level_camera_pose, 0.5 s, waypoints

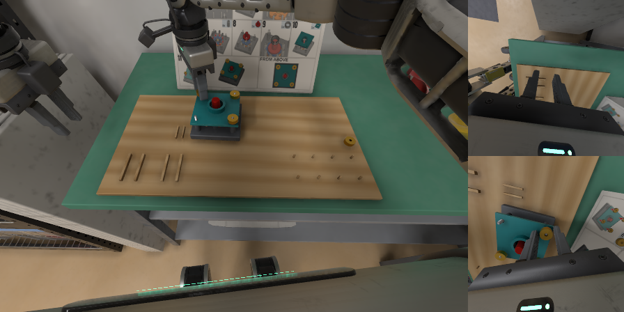R -84 311 410, 0 100 0, -42 0 91, 31. L -313 264 255, 0 100 0, 14 0 99, 28. Base. Head -6 56. Camera 391, 0 83 56, 100 0 0
R479578353500600500458500591031 L422566314500600500514500599028 B500500500 E500500

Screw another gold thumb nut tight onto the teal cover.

R479578353500600500400500501031 L422566314500600500514500599027
